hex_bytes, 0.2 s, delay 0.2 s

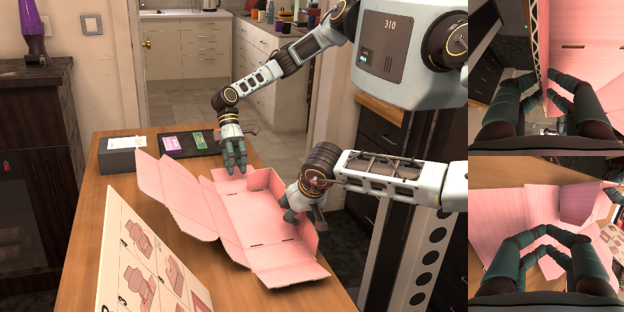R 15 532 962, 17 74 -65, 19 -67 -71, 0, tips 19 -5 130, 19 5 130, -19 5 130, -19 -5 130. L 155 527 740, -8 86 50, -97 5 -23, 0, tips 19 7 129, 19 -6 130, -19 -6 130, -19 6 130. Base. Camera 570, 1 45 89, 100 -1 0

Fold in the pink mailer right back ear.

7DC7F57F6800800800FF38037678738008CC8CD8008D88BF8007268C0800800800800800800FFF800800800800800800800800800800800800800800800
